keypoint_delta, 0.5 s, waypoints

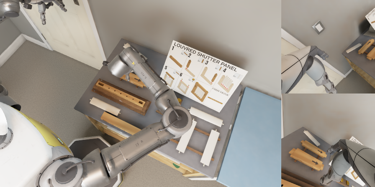R -61 888 536, 1 100 -2, 52 1 85, 87, tips 10 0 134, 25 105 137, 7 103 135, -11 43 71. L -444 684 744, 0 100 0, -62 0 -78, 104, tips 9 10 133, 26 -112 135, 7 -113 135, -11 -43 72. Base. Camera 1100, -2 91 42, 100 2 0

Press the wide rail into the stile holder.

R496625548510501509486499499t500513501i500501499m500494500r500501499 L500501500t500500500i499500500r500500500 B501501500
